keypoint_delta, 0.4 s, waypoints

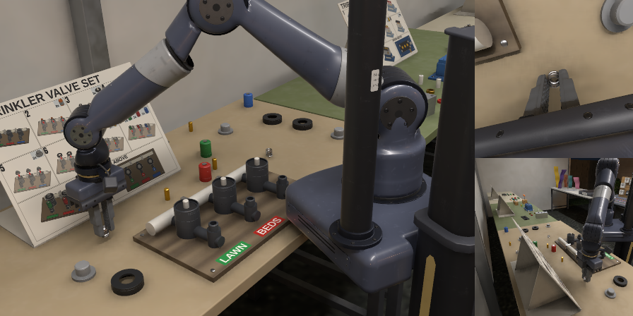R -303 611 942, -1 100 0, -62 0 -78, 17. Base. Camera 646, -2 44 90, 100 5 0

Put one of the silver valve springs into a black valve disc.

R627409500498500496504500503 B500500500
